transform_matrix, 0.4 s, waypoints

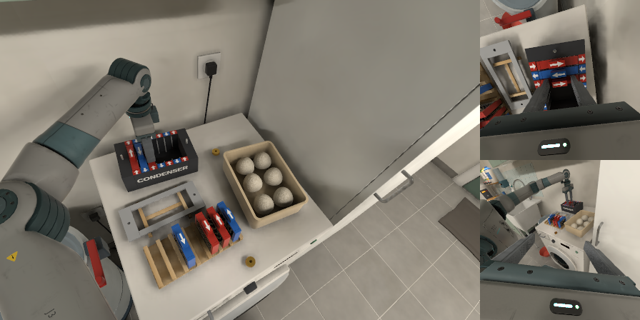R 362 -314 341, 23 87 -43, 85 -40 -34, 128. L 715 441 92, 0 1 -100, 92 40 0, 56. Base. Camera 241 261 701, 59 -14 -79, -4 -99 14
right matrix: 0.471 0.851 0.230 0.362 0.291 -0.396 0.871 -0.314 0.833 -0.344 -0.434 0.341; gripper: 0.128
left matrix: -0.396 0.918 0.001 0.715 0.918 0.396 0.008 0.441 0.006 0.004 -1.000 0.092; gripper: 0.056
base: 0.000 0.000 0.000

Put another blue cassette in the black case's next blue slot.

right matrix: 0.471 0.852 0.230 0.363 0.291 -0.396 0.871 -0.314 0.833 -0.343 -0.435 0.341
left matrix: -0.404 0.915 0.000 0.683 0.915 0.404 0.008 0.425 0.007 0.004 -1.000 0.137
base: 0.000 0.000 -0.001
